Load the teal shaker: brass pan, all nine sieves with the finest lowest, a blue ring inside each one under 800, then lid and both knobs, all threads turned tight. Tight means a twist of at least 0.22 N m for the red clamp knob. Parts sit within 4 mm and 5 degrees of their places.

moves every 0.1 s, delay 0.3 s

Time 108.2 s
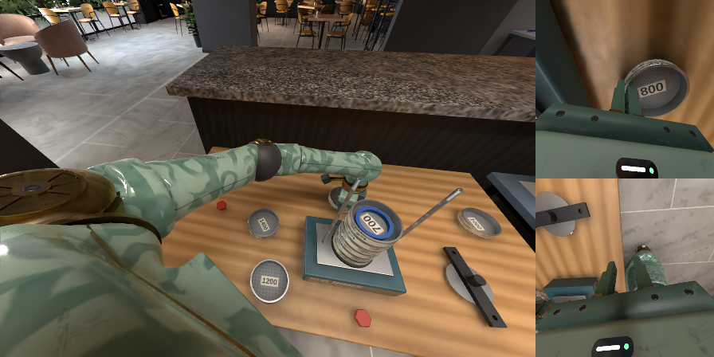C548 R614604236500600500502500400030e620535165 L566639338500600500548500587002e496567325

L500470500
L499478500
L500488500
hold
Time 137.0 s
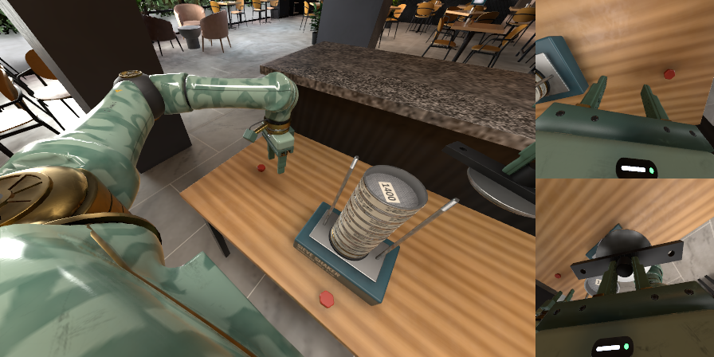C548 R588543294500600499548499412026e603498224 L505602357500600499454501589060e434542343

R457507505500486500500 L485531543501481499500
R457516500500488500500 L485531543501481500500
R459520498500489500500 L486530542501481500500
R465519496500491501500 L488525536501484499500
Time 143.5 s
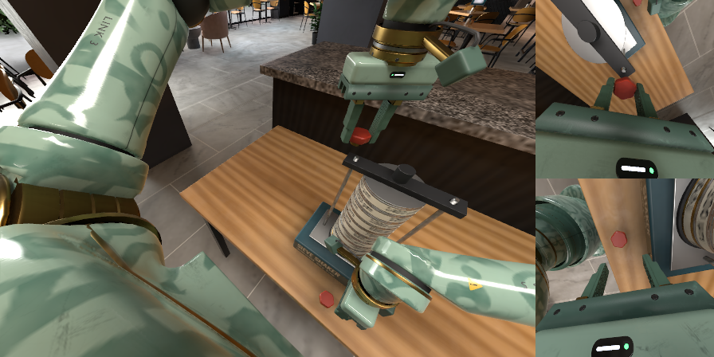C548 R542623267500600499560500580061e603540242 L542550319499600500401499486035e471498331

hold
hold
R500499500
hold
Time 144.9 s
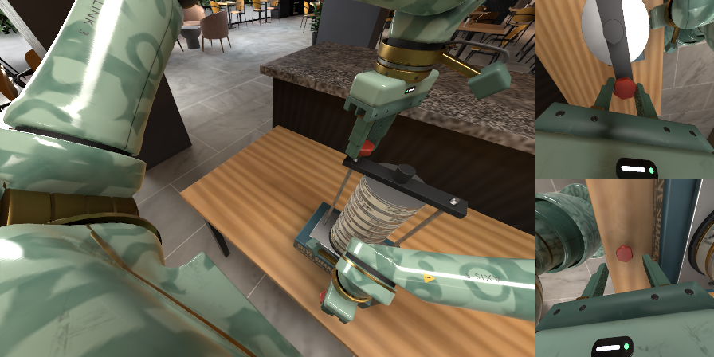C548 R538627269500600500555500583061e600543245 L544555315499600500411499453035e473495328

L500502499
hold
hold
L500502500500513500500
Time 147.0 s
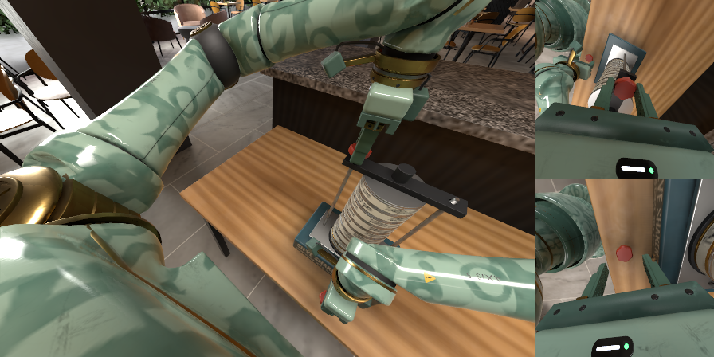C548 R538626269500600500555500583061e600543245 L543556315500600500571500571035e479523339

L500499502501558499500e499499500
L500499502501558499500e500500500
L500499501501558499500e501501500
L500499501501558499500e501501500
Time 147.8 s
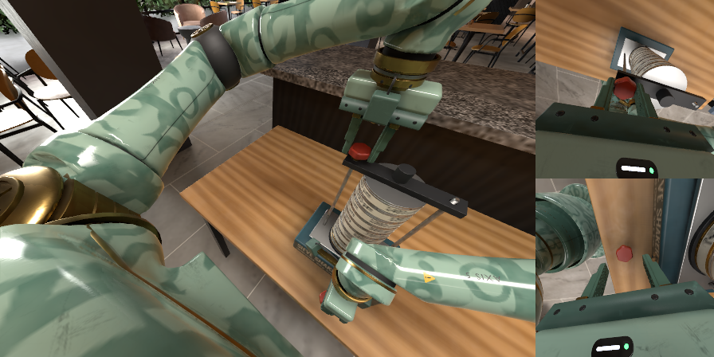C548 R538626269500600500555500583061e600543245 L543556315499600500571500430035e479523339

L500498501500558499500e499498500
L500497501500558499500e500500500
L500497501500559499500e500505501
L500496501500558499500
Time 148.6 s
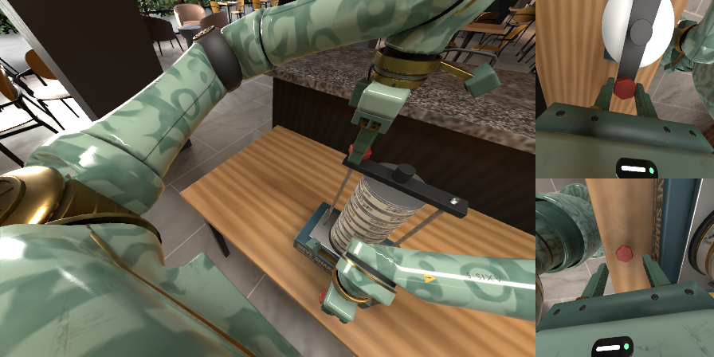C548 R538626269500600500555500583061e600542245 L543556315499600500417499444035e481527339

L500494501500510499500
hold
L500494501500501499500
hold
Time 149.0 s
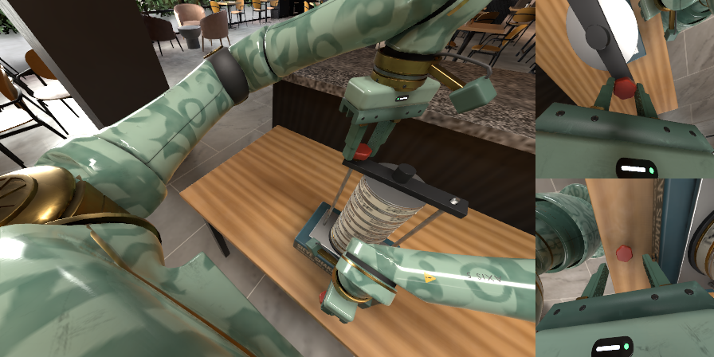C548 R538626269500600500555500583061e600542245 L543556314499600500402499481035e482530339

L500495501500500499511
hold
L499497500
hold
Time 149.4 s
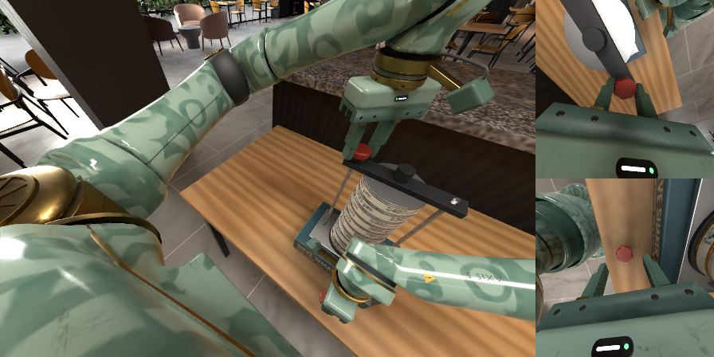C548 R538626269500600500555500583061e600542245 L543556315499600500401499483038e482530339

L500499500500497500500
L500499500500485500500
L499500499500471500500
L499500499500457500500
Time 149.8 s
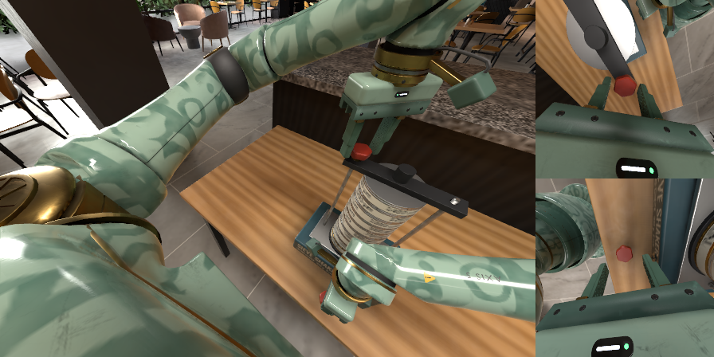C548 R538626269500600500555500583061e600543245 L543555315500600500401500483046e482530339

L500500499500447500500e493485500
L500499499500442500500
L500499499499442500500
L499499499499443500500
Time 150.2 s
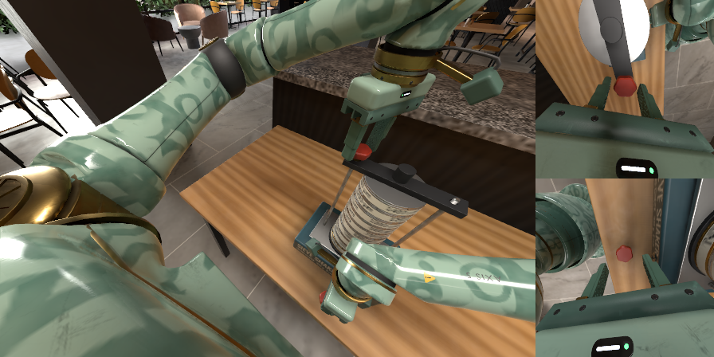C548 R538626269500600500555500583061e600543245 L544555315500600500427500432046e480524339

L499499499500442500500
L500499499500443500500
L500499499500443500500
L500499500500442500500
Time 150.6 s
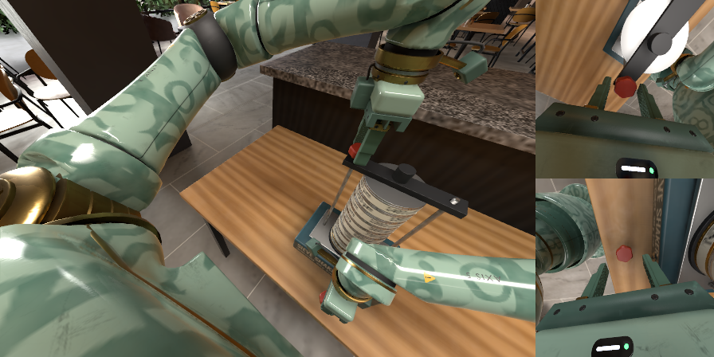C548 R538626269500600500555500583061e600543245 L543555315499600500502500400046e477515337

L499499499500443500500
L500500499500442500500
L500500499500442500500
L500499499500442500500
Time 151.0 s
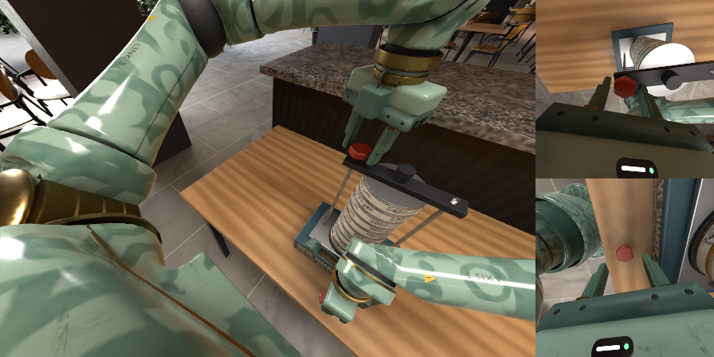C548 R538626269500600500555500583061e600543245 L543555315500600500575500434046e474506335

L499499499500442500500e498476486
L499499499500442500500
L499499499500443500500
L500500500500443500500e500484488
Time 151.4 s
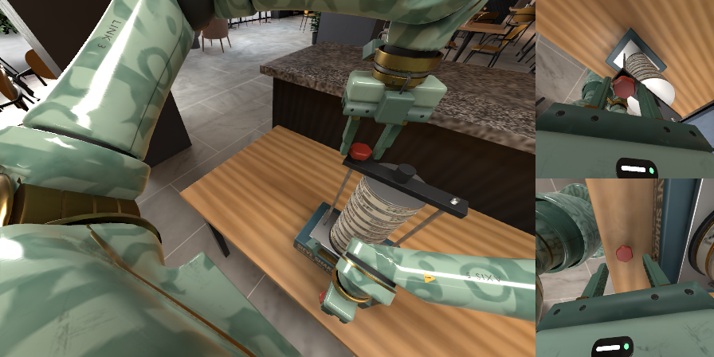C548 R538626269500600500555500583061e600543245 L544555315500600500599500512046e473497330

L500500500500442500500e499491493
L500499500500443500500e500498498
L500499499499442500500e499500500
L500499499499442500500e500501501
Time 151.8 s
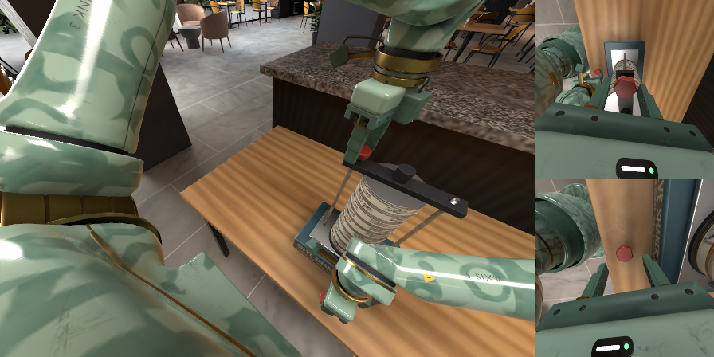C548 R538627269500600500555500583061e600543245 L544555315500600500566500575046e472490325

L499500499500443500500e500501501
L499500500500442501500e502502501
L500499500500442500500e501501500
L500499500500442500500e500500500
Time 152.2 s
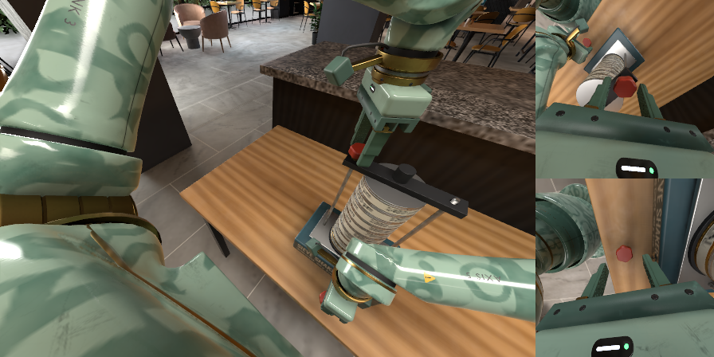C548 R538626269500600500555500583061e600543245 L544555315500600500489500599046e472490325

L499500499500443500500e500500500
L499500499500442500500e500500500
L500500499500443500500e500500500
L500499499500441500500
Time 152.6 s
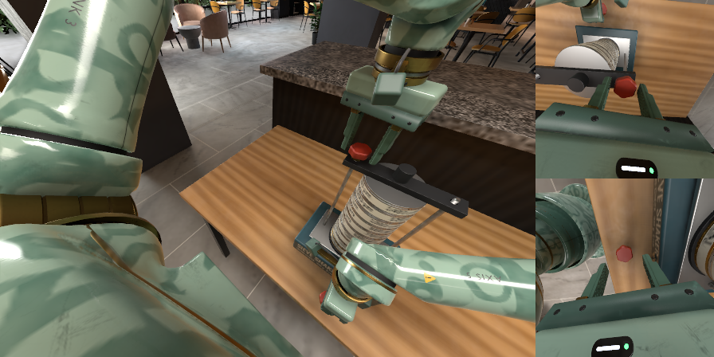C548 R538626269500600500555500583061e600542245 L543555315500600500419500558046e472490325

L500500499500444500500
L499499499500457500500
L499499500500474500500
L499500501500488500500
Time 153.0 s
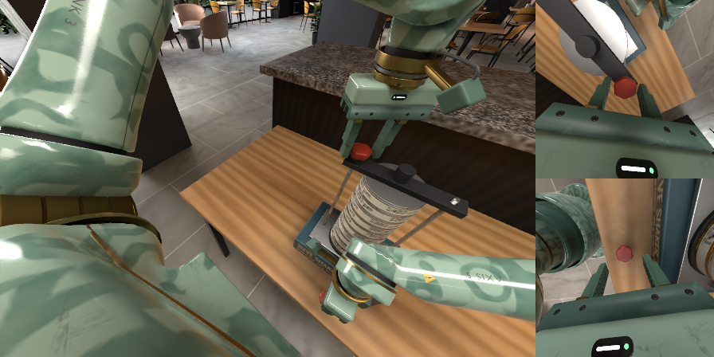C548 R538626269500600500555500583061e600543245 L543555315500600500402500480046e473487322

L500500500
hold
L500499499500500500477
hold
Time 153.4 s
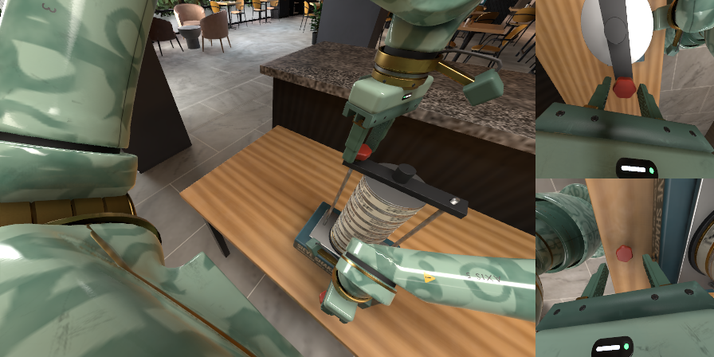C548 R538626269500600500555500583061e600543245 L543555315500600500414500448046e473484319

hold
hold
L499499499500503500500
L499499500500515500500
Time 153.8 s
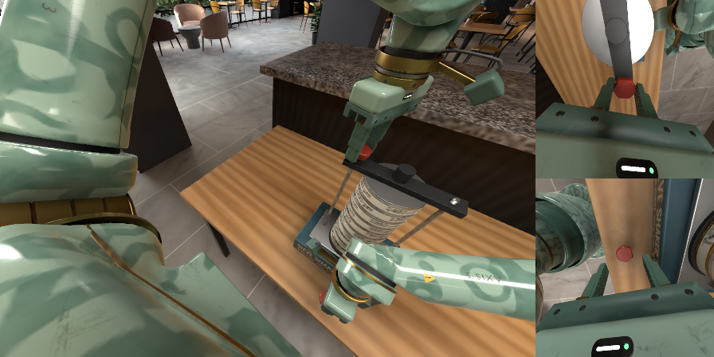C548 R538626269500600500555500583061e600543245 L544555315500600500414500448035e473484319

L499499500500529500500
L500499500500543499500
L500499500500552499500
L500499500500558499500
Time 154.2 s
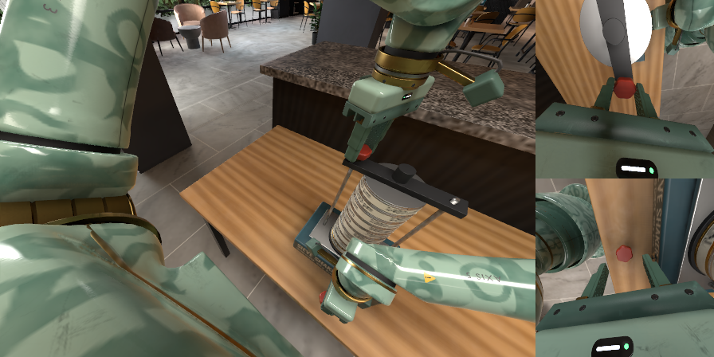C548 R538626269500600500555500583061e600543245 L543555315500600500405500467035e473486322

L500499500500557499500
L500499500500557499500
L500499500500558499500
L500499500500558499500
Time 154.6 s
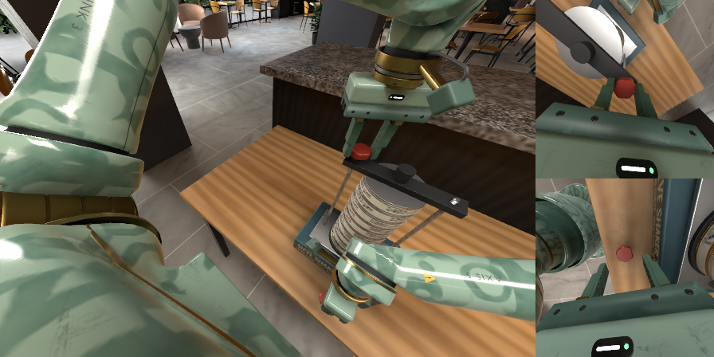C548 R538626269500600500555500583061e600543245 L543555315499600500406499534035e473495329

L500499500500558499500
L501499500500557499500
L501499500500557499500
L501498500500558499500e506526509
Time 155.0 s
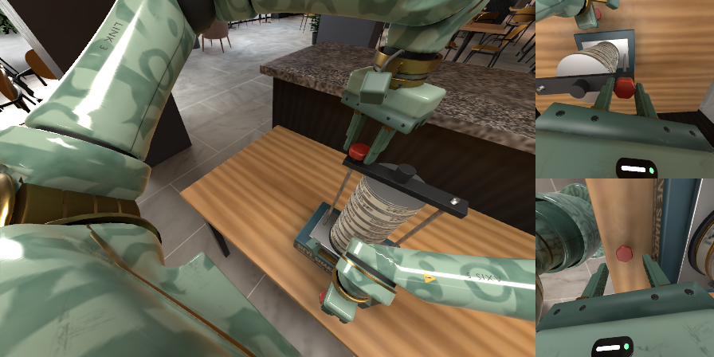C548 R538626269500600500555500583061e600543245 L543556315500600500473499596035e474505334

L501498500500558499500
L500498500500558499500
L500498500500558499500
L500498500500558500500
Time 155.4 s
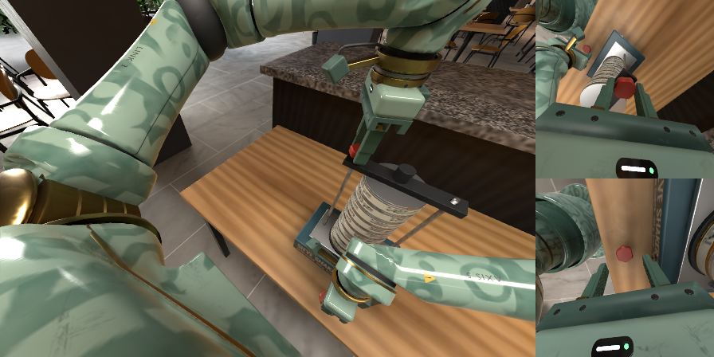C548 R538626269500600500555500583061e600542245 L543555315500600500552500585035e476515337

L500498500500558500500e505512501
L500498500500558499500e503505500
L500498500500558499500e500500500
L500498500500558500500e500500500
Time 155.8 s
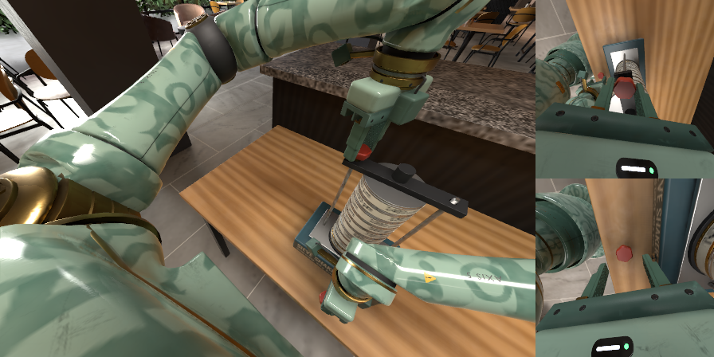C548 R538626269500600500555500583061e600542245 L543556315500600500596500529035e478522339

L500498500500558500500e500500500
L499498500500558499500e499498500
L499498500501558499500e499498500
L499498500501559499500e499498500
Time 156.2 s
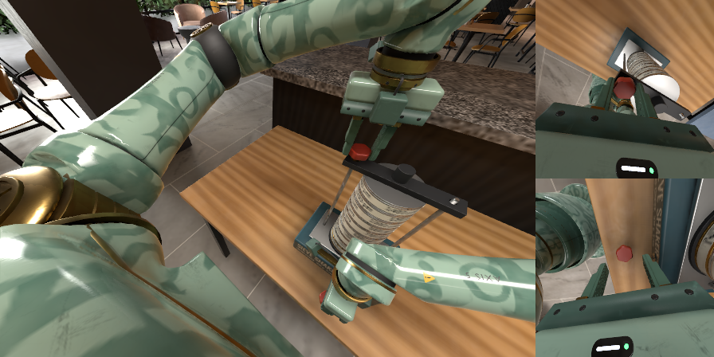C548 R538627269500600500555500583061e600543245 L544556315500600500585500448035e479523339

L499498500500558499500e500500500
L499498500500557500500e500500500
L499498500501558500500e500500500
L499498501501558500500e500500500
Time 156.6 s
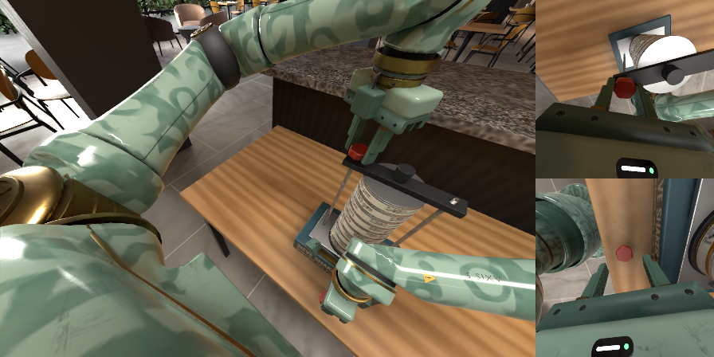C548 R538626269500600500555500583061e600543245 L544556315500600500519500402035e479523339

L499498501500558500500
L499498501501558499500
L499498501501555499500
L499498501500542499500
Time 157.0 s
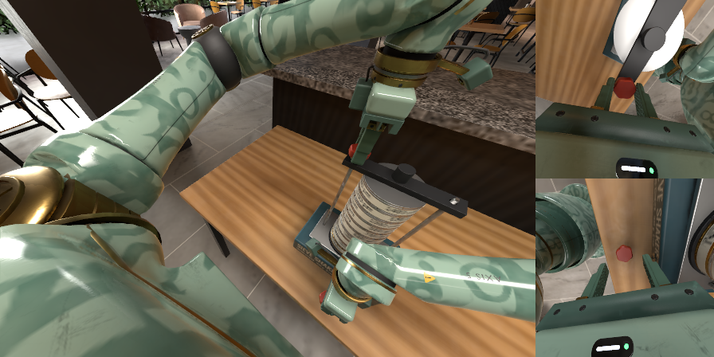C548 R538626269500600500555500583061e600543245 L544556315499600500440499420035e480525339

L500498502501526499500
L500498502501513499500
hold
hold
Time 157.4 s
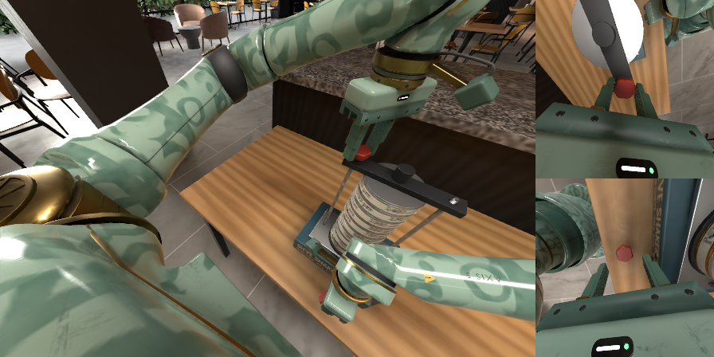C548 R538626269500600500555500583061e600543245 L543556315499600499402499479035e482530339

L499498502501499499512
hold
hold
hold
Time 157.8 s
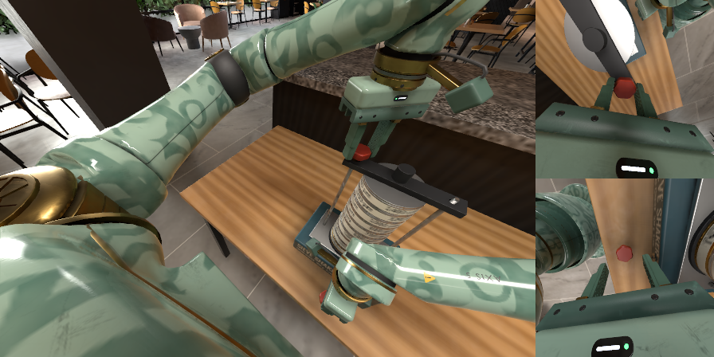C548 R538626269500600500555500583061e600543245 L543556315500600500401500483043e482531339

L500500498500496500500
L500500499500480500500
L500500499500462500500
L500499499499450500500
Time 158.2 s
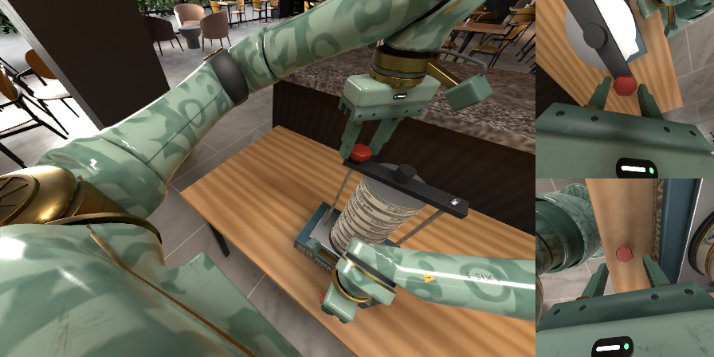C548 R538626269500600500555500583061e600543245 L543556315500600500402500481047e482531339

L500499499499445500500
L499499499500443500500
L499499499500442500500
L500499499500443500500
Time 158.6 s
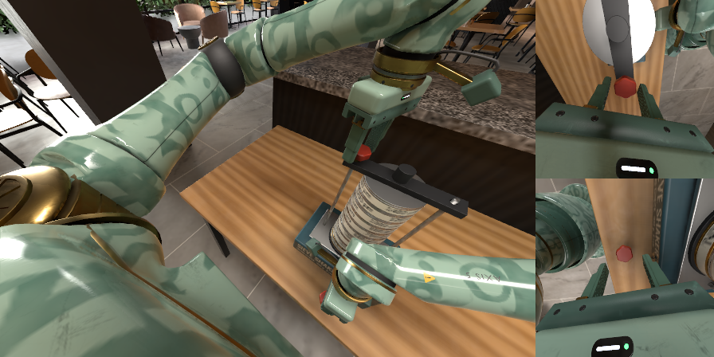C548 R538626269500600500555500583061e600543245 L544556315500600500433500425047e479524339

L500499500499442500500
L500499499499443500500
L499499499500443500500
L499499499500442500500
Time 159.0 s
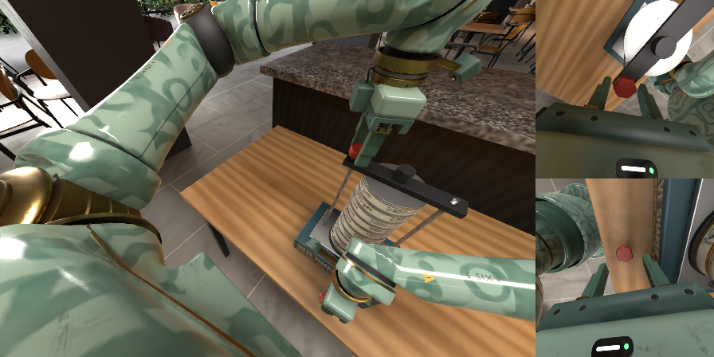C548 R538626269500600500555500583061e600543245 L544556315500600500501500400047e476514337

L500499499500442500500
L500500499500443500500
L500500499500443500500
L499499499500442500500
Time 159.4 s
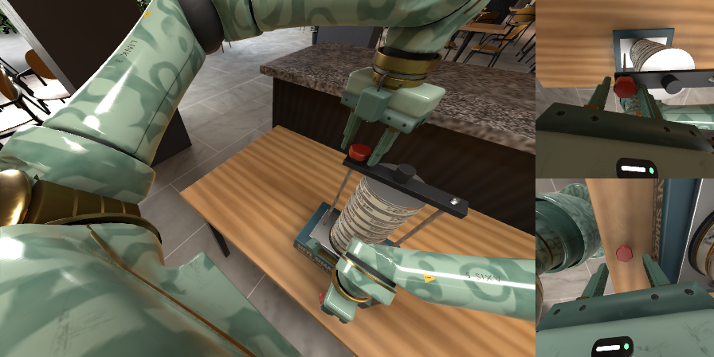C548 R538626269500600500555500583061e600543245 L544556315500600500581500441047e474505334

L499499499500442500500e498476485
L500499499500442500500
L500499500500443500500
L500499500499442500500e500490492
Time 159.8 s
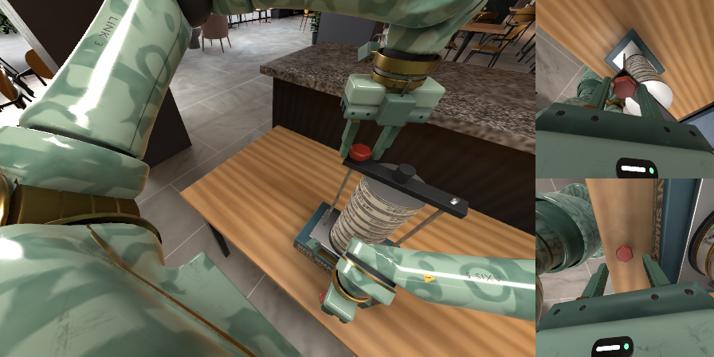C548 R538626269500600500555500583061e600543245 L543556315500600500599500510047e473495329

L499499500499442500500e500498499
L499500500500443500500e500501501
L500499499500443501500e501501500
L500500499500442501500e501501500
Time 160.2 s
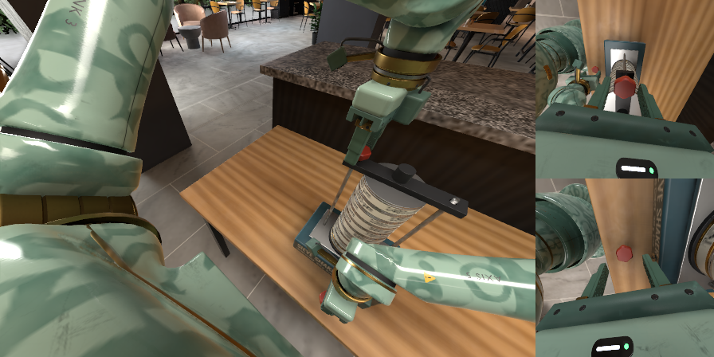C548 R538626269500600500555500583061e600542245 L544556315500600500559500581047e472490325

L500499500500442500500e500501501
L499499499500442500500e499500501
L499500499500442500500e500501501
L500500499500442500500e500500500
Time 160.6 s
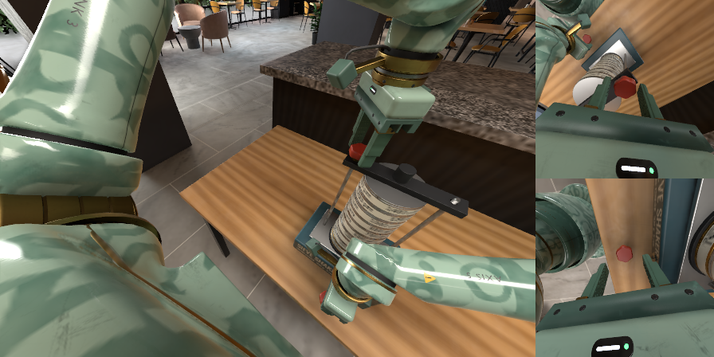C548 R538626269500600500555500583061e600542245 L543556315500600500480500598047e472490325

L500500500500443500500e499500500
L500499500500442500500e500500500
L499499499500441500500e499496497
L500500499500442500500
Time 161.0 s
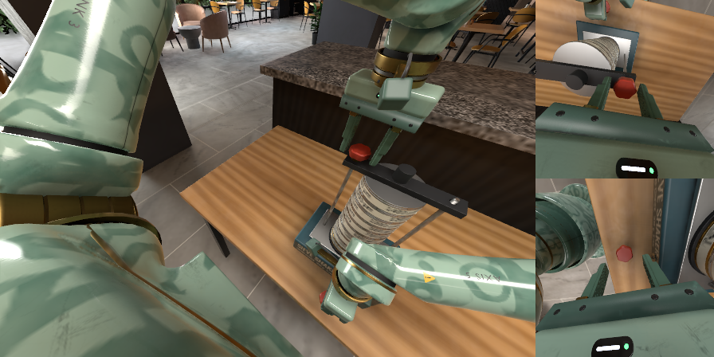C548 R538627269500600500555500583061e600543245 L544556315500600500414500552047e473491325

L500500499500443500500e501488489
L500499499500449500500
L499499500500457500500
L499499500500474500500
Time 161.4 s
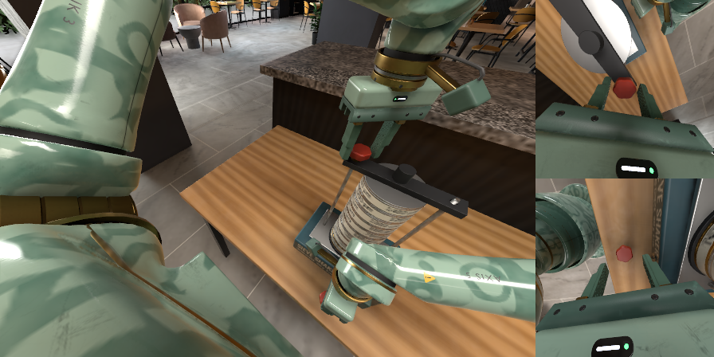C548 R538626269500600500555500583061e600543245 L544556315500600500404500471047e473487322

hold
hold
L500500500500500500477
hold
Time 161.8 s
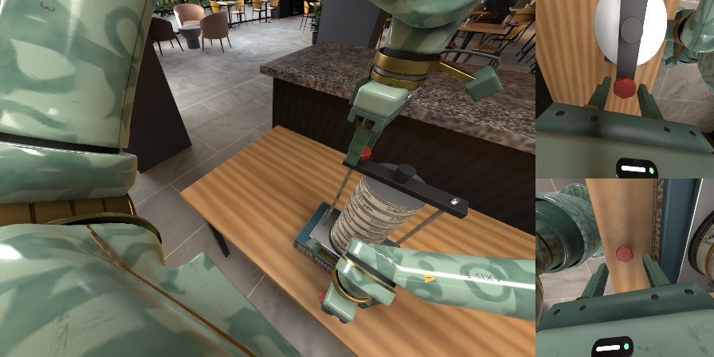C548 R538626269500600500555500583061e600543245 L543556315500600500431500428047e473484319

hold
hold
hold
hold
L499499499500504500500
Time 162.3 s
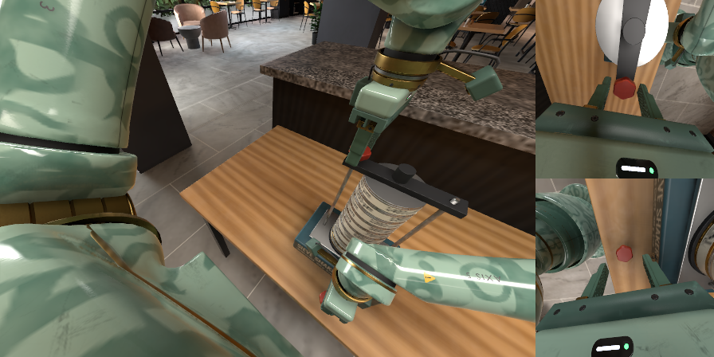C548 R538626269500600500555500583061e600543245 L544556315500600500431500428036e473484319

L499499499500520500500
L499499500500538499500
L499499500500551499500
L499499500500555499500
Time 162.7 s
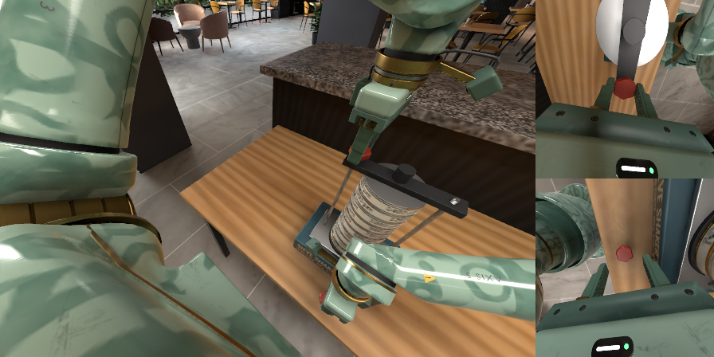C548 R538626269500600500555500583061e600543245 L543556315500600500423500436035e473485320

L500499500500557499500
L500499500500558499500
L500499500500559499500
L500498500500558499500
